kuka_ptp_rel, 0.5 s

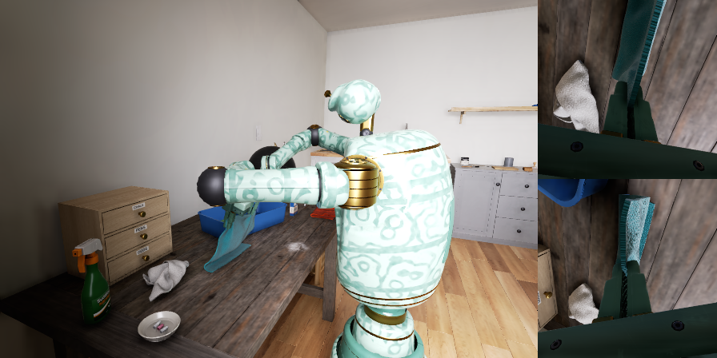R joints 119 29 -119 109 95 -66 168, 536 -101 174, 37 11 -92, -83 -40 -38, 3. L joints 99 28 -94 105 97 -93 17, 535 75 174, 34 -8 -94, -94 -1 -34, 3. Torso joints 278. Base. Camera -23 922 539, 42 -89 -19, -91 -42 0

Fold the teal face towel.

R: PTP_REL {A1 -10.53, A2 1.92, A3 8.67, A4 4.54, A5 -6.11, A6 -8.50, A7 4.25}
R: GRIP(3.5)
L: PTP_REL {A1 -2.10, A2 0.92, A3 -1.75, A4 4.35, A5 -3.92, A6 0.67, A7 3.93}
L: GRIP(4.1)
SET_torso({t1 -1.3})
